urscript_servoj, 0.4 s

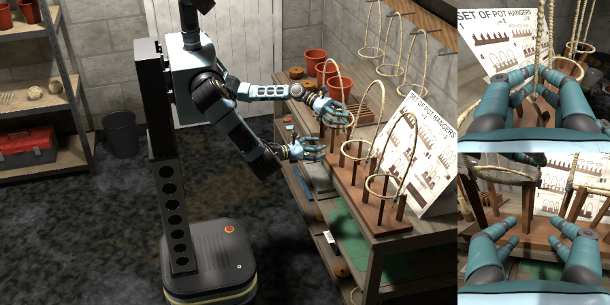R joints 36 31 -97 93 -57 -73 -158, 502 -84 819, 99 9 -8, 10 -99 10, 50, tips 19 -33 131, 19 33 131, -19 33 131, -19 -33 131. L joints 24 5 -32 81 60 -29 46, 604 -76 932, 61 -76 -21, -78 -63 2, 0, tips 18 6 130, 19 -1 127, -19 -6 130, -19 9 130. Torso joints 713. Base. Camera -63 -1539 1931, 11 80 -59, 98 -18 -7
servoj([0.6217, 0.5476, -1.6900, 1.6147, -1.0027, -1.2663, -2.7652]) # right
rq_move(141) # right
set_thumb([0.019, -0.033, 0.131]) # right
set_index([0.019, 0.033, 0.131]) # right
set_middle([-0.019, 0.033, 0.131]) # right
set_ring([-0.019, -0.033, 0.131]) # right
servoj([0.4110, 0.0801, -0.5583, 1.4137, 1.0553, -0.5033, 0.8040]) # left
rq_move(255) # left
set_thumb([0.018, 0.006, 0.130]) # left
set_index([0.019, -0.001, 0.127]) # left
set_middle([-0.019, -0.006, 0.130]) # left
set_ring([-0.019, 0.009, 0.130]) # left
set_torso([0.713])
set_base([0.000, 0.000, 0.0000])

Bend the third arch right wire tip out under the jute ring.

rq_move(140) # right
set_thumb([0.019, -0.032, 0.131]) # right
set_index([0.019, 0.034, 0.131]) # right
servoj([0.3722, 0.0582, -0.5358, 1.4353, 0.9859, -0.4732, 0.8616]) # left
rq_move(254) # left
set_thumb([0.018, -0.017, 0.115]) # left
set_index([0.019, 0.026, 0.106]) # left
set_middle([-0.019, 0.027, 0.104]) # left
set_ring([-0.019, -0.025, 0.105]) # left
set_base([0.000, 0.000, 0.0003])
